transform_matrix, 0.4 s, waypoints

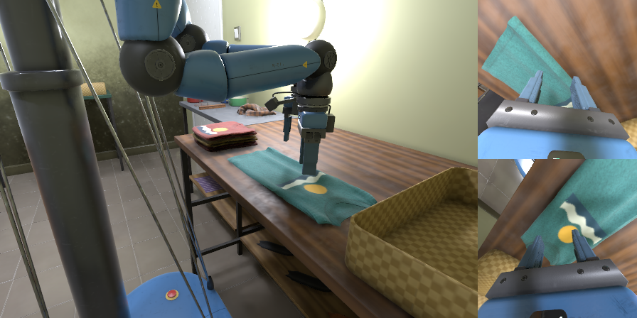R 356 -227 88, -3 0 -100, 58 81 -2, 56. L 477 -47 84, -7 1 -100, 61 -79 -5, 55. Base. Camera -56 -665 324, 44 82 -35, 88 -48 -2
right matrix: -0.814 0.581 -0.029 0.356 0.581 0.814 -0.004 -0.227 0.021 -0.020 -1.000 0.088; gripper: 0.056
left matrix: 0.787 0.612 -0.071 0.477 0.614 -0.789 0.006 -0.047 -0.052 -0.048 -0.997 0.084; gripper: 0.055
base: 0.000 0.000 0.000

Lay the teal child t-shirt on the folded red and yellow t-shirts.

right matrix: -0.943 0.331 0.006 0.334 0.331 0.943 -0.004 -0.183 -0.007 -0.002 -1.000 0.075; gripper: 0.059
left matrix: 0.938 0.345 -0.035 0.470 0.345 -0.939 0.002 -0.085 -0.032 -0.014 -0.999 0.071; gripper: 0.058
